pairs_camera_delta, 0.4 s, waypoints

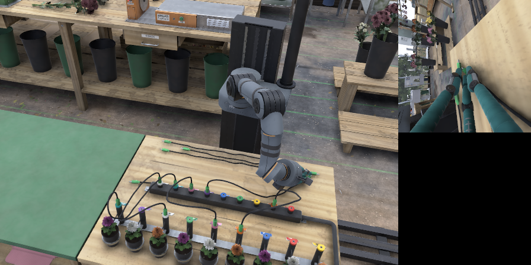R 441 180 1442, 67 17 72, 23 88 -42, 15. Base. Camera 1861, 2 -78 -63

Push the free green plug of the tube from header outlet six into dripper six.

position x=-11 y=-4 z=-21 rotation rx=-2.3 ry=-2.1 rz=+2.5 grip=-15 | base forward=+0 left=+0 turn_left=+0.0
